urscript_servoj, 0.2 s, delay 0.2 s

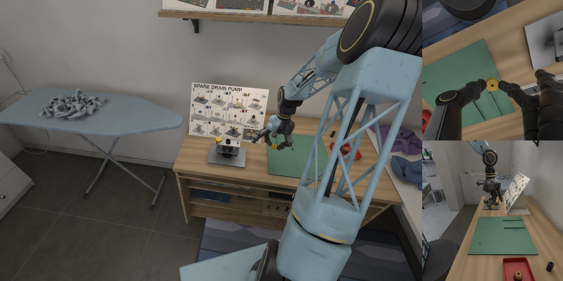R joints 41 33 17 110 -15 39 -56, 611 -287 913, 0 0 -100, 75 66 0, 23, tips 0 -25 175, 30 97 176, 0 22 177, -30 104 173. Torso joints 485. Camera 19 184 1638, 68 -17 -71, -24 -97 0
servoj([0.7106, 0.5778, 0.2954, 1.9146, -0.2602, 0.6854, -0.9775])
rq_move(216)
set_thumb([0.000, -0.025, 0.175])
set_index([0.030, 0.097, 0.176])
set_middle([0.000, 0.022, 0.177])
set_ring([-0.030, 0.104, 0.173])
set_torso([0.485])

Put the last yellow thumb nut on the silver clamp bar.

servoj([0.5656, 0.5174, 0.2929, 1.9175, -0.2100, 0.7438, -0.6928])
rq_move(241)
set_thumb([0.000, -0.011, 0.171])
set_middle([0.000, 0.001, 0.170])
set_ring([-0.030, 0.108, 0.170])
